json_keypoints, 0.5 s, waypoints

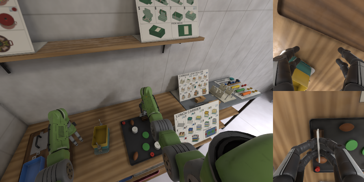R 632 -281 943, 0 1 -100, -100 1 0, 0, tips 18 -7 147, 18 7 147, -18 9 147, -18 -6 146. L 594 283 951, 0 0 -100, 86 52 0, 105, tips 18 61 147, 18 -60 147, -18 -61 147, -18 61 147. Base. Camera 116 -28 1689, 72 -25 -65, -32 -95 0
{"right": {"points": [632.1, -281.5, 1062.9, 642.4, -281.0, 942.9, 622.4, -280.7, 942.9], "thumb": [18.5, -7.4, 146.7], "index": [18.4, 7.2, 147.1], "middle": [-18.4, 8.5, 146.6], "ring": [-18.4, -6.3, 145.6]}, "left": {"points": [593.8, 282.9, 1071.2, 647.2, 315.2, 951.2, 540.2, 250.7, 951.3], "thumb": [18.4, 60.8, 146.7], "index": [18.4, -60.2, 147.2], "middle": [-18.4, -60.9, 146.6], "ring": [-18.4, 60.7, 146.5]}, "base": [0.0, 0.0, 0.000]}

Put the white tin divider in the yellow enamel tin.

{"right": {"points": [601.9, -194.0, 1096.7, 611.6, -194.5, 976.7, 591.6, -193.3, 976.8], "thumb": [18.4, 4.6, 141.1], "index": [18.4, -10.8, 138.3], "middle": [-18.4, -8.8, 138.1], "ring": [-18.4, 7.8, 138.4]}, "left": {"points": [593.6, 283.2, 1071.2, 647.2, 315.7, 951.2, 539.8, 250.9, 951.2], "thumb": [18.4, 60.9, 146.7], "index": [18.4, -59.9, 147.1], "middle": [-18.4, -60.2, 146.2], "ring": [-18.4, 61.1, 146.5]}, "base": [0.0, -0.2, 0.000]}
